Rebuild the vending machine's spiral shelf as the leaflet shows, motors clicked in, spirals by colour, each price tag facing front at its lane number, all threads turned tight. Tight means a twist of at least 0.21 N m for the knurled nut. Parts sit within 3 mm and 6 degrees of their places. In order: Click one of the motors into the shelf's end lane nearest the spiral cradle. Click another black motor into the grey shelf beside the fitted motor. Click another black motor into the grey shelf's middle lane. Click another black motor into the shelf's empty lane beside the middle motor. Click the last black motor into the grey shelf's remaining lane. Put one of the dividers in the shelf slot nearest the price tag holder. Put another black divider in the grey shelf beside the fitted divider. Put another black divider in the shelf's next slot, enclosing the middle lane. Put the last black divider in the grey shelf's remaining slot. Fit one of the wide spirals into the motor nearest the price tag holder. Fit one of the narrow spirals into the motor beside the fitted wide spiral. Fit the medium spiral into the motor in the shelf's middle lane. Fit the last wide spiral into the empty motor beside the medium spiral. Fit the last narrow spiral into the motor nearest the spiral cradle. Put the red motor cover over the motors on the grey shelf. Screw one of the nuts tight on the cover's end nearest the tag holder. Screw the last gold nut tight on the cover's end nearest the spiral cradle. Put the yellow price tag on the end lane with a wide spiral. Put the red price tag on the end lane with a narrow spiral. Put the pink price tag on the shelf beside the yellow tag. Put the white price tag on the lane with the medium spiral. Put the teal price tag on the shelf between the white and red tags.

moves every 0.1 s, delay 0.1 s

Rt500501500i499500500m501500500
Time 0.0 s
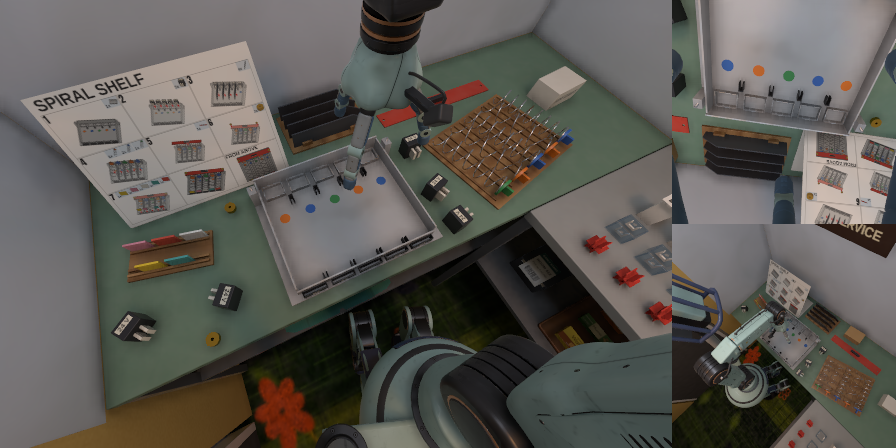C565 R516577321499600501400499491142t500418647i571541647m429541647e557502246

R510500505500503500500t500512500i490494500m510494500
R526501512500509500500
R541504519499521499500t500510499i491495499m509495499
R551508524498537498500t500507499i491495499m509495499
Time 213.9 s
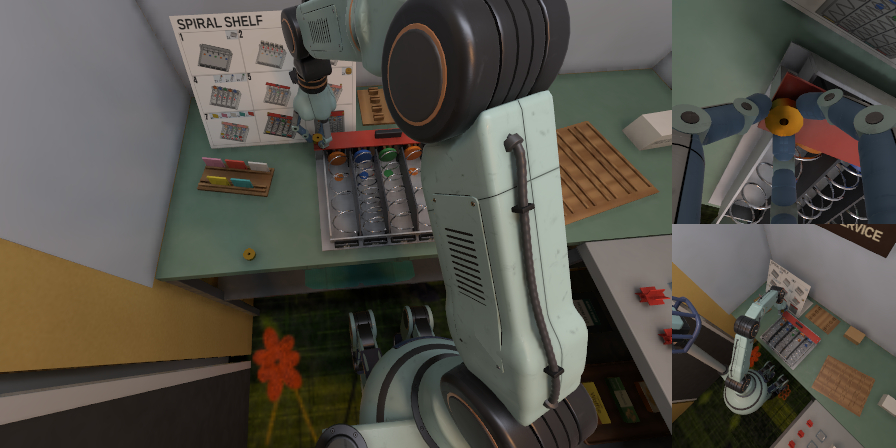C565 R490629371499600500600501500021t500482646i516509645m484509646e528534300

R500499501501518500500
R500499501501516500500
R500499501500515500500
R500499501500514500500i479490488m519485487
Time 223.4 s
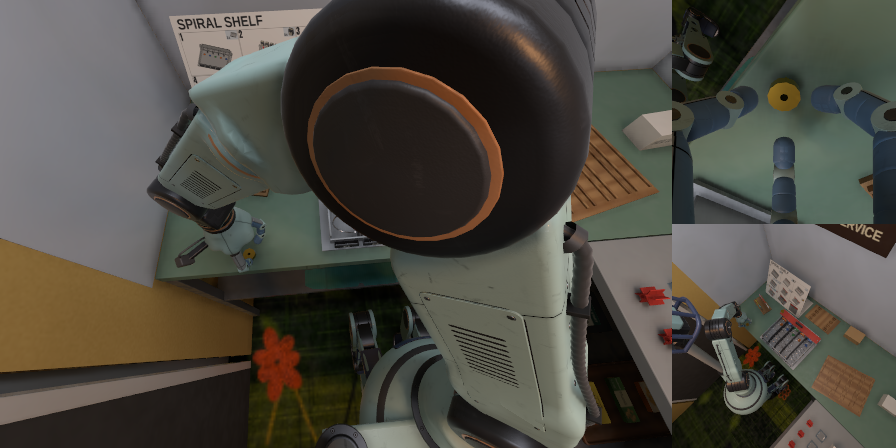C565 R452640299500600500473500596044t500470646i526515646m474515647e513521273

R499516500
R500509500
R500503500
hold
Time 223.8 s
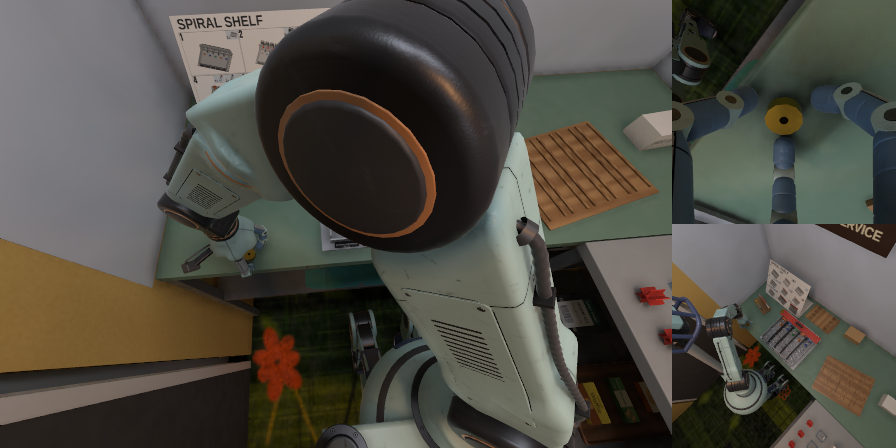C565 R451645299500600500473500596044t500470646i526515646m474515647e510524274

Rt500505500i496497500m505497500
Rt500511500i490494500m509495500
Rt500502499i497498499m504498498
Rt500512495i485491493m516491492
Rt500501499i498499499m502498499
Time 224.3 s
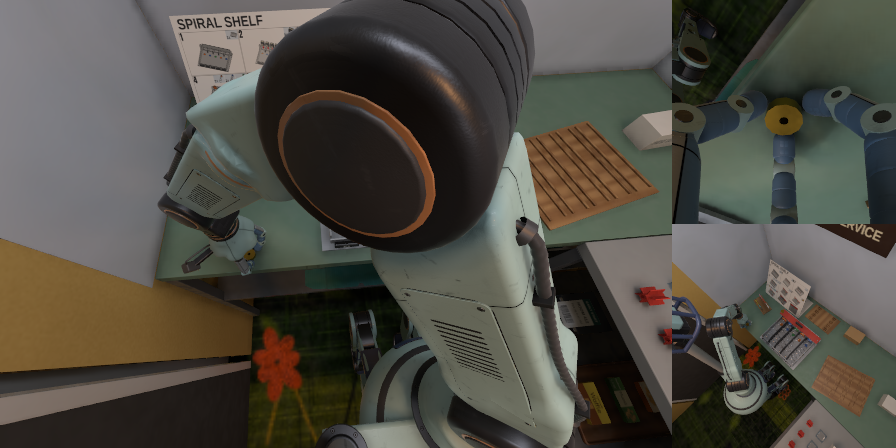C565 R451646299500600500473500596030t500477646i520511646m481511646e510524274

Rt500512496i486492494m513492494
Rt500521490i475486485m524486485
Rt500526485i469482477m531482476
Rt500525486i471482478m531483477
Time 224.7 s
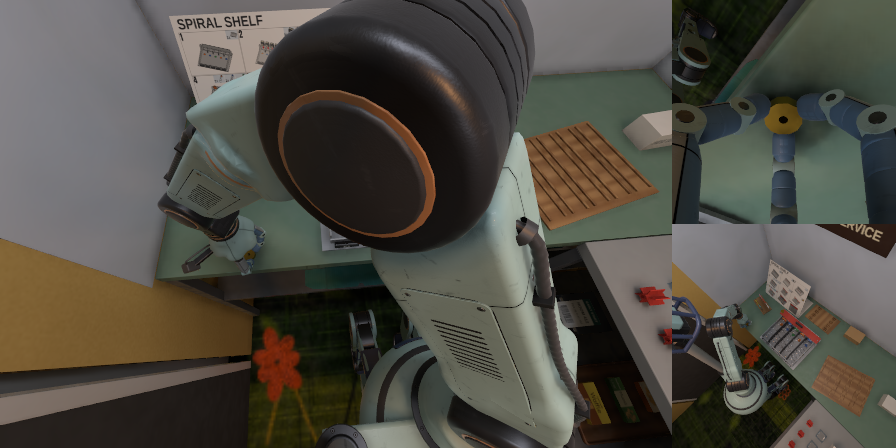C565 R451646299500600500473500596021t500481645i516510644m484509644e510524274

Rt500524486i472483479m530484478
Rt500523487i473484481m529484480
Rm528484480
hold
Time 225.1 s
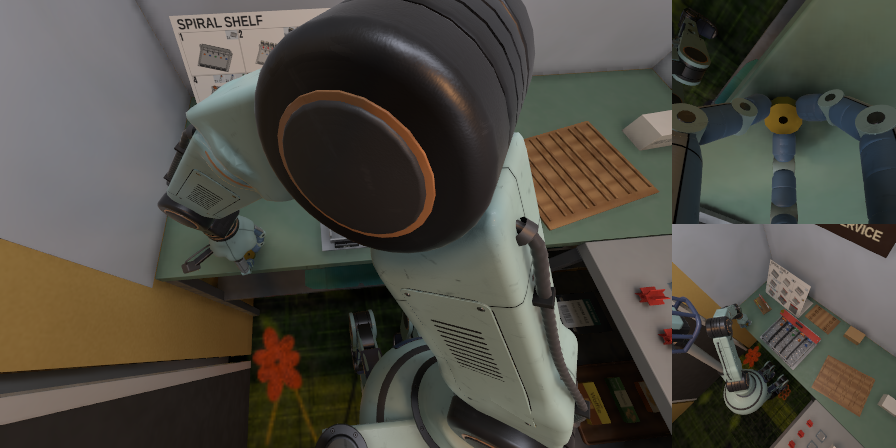C565 R451646299500600500473500596021t500481645i516509644m485509644e510524274

R500497500t500522488i474485482m527485481
R501487500
R503474502500499500500
R511460507500495500500
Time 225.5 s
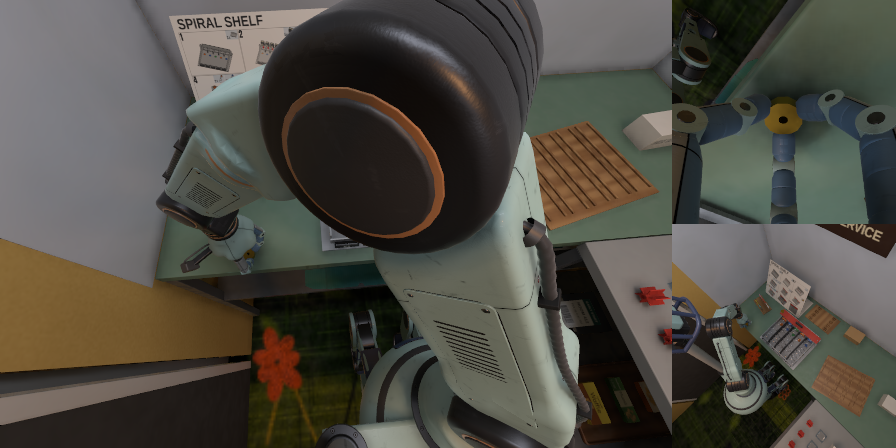C565 R451643299500600500473500596021t500481645i516509644m485509644e511522274

R521452513500489499500
R534455520500481499500
R544464527500474500500i475485483m526486482
R552474532499470500500
